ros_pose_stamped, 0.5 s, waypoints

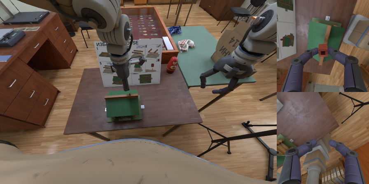R 342 -271 255, 0 0 -100, -50 -87 0, 28, tips 0 -23 146, 0 22 146. L 343 89 229, 0 1 -100, -92 -39 0, 16, tips 0 17 145, 0 -16 146. Base. Head 5 57. Camera 89 4 579, 54 5 -84, 9 -100 0
right_pose: {position: {x: 0.3417, y: -0.2714, z: 0.2545}, orientation: {x: 0.966, y: -0.259, z: -0.001, w: 0.000}}
right_gripper: {position: 0.0283}
right_thumb: {thumb_x: 0.0000, thumb_y: -0.0227, thumb_z: 0.1459}
right_index: {index_x: 0.0000, index_y: 0.0222, index_z: 0.1463}
left_pose: {position: {x: 0.3430, y: 0.0886, z: 0.2291}, orientation: {x: -0.833, y: 0.553, z: 0.003, w: 0.002}}
left_gripper: {position: 0.0165}
left_thumb: {thumb_x: 0.0000, thumb_y: 0.0175, thumb_z: 0.1455}
left_index: {index_x: 0.0000, index_y: -0.0156, index_z: 0.1461}
base: {forward: 0.0000, left: 0.0000, turn_left: 0.000}
head: {pan: 0.088, tilt: 0.995}

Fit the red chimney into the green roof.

right_pose: {position: {x: 0.3418, y: -0.2714, z: 0.2543}, orientation: {x: 0.966, y: -0.259, z: -0.001, w: 0.000}}
right_gripper: {position: 0.0282}
right_thumb: {thumb_x: 0.0000, thumb_y: -0.0228, thumb_z: 0.1459}
right_index: {index_x: 0.0000, index_y: 0.0221, index_z: 0.1464}
left_pose: {position: {x: 0.3355, y: 0.0676, z: 0.2092}, orientation: {x: -0.767, y: 0.642, z: 0.000, w: -0.001}}
left_gripper: {position: 0.0018}
left_thumb: {thumb_x: 0.0000, thumb_y: 0.0055, thumb_z: 0.1411}
left_index: {index_x: 0.0000, index_y: 0.0025, index_z: 0.1389}
base: {forward: 0.0000, left: -0.0002, turn_left: -0.001}
